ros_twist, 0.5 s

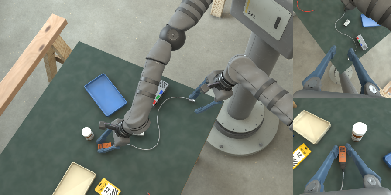R 832 -128 843, 60 -32 -73, -46 -89 0, 24. L 472 46 1021, 45 -27 -85, -38 -92 9, 42. Camera 886 388 2211, -22 -37 -90, -76 65 -8

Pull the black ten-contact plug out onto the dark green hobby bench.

right_twist: {linear: {x: -0.016, y: -0.006, z: 0.061}, angular: {x: 0.03, y: 0.12, z: 0.02}}
right_gripper: {position: 0.000}
left_twist: {linear: {x: 0.046, y: -0.048, z: -0.003}, angular: {x: -0.01, y: -0.02, z: 0.00}}
left_gripper: {position: 0.042}
